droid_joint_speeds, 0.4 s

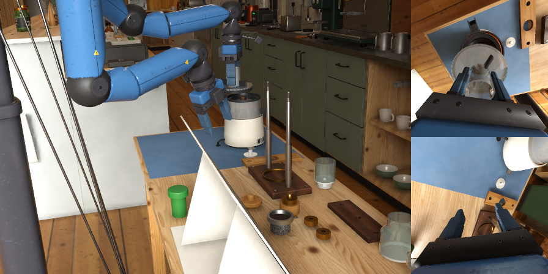R joints -12 -9 111 0 -82 90, 448 -137 149, 34 7 -94, 92 19 34, 70. L joints -16 40 57 0 -97 149, 641 58 221, 1 0 -100, -73 -68 0, 46. Torso joints 830. Base. Camera -247 -1242 524, 48 82 -30, 85 -52 -5

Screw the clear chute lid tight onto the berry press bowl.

[0.00, 0.00, 0.00, 0.00, 0.00, 0.00, 0.26, -0.03, 0.13, -0.31, 0.00, 0.17, 0.04, 0.57, 0.000, 0.000, 0.000, 0.000]
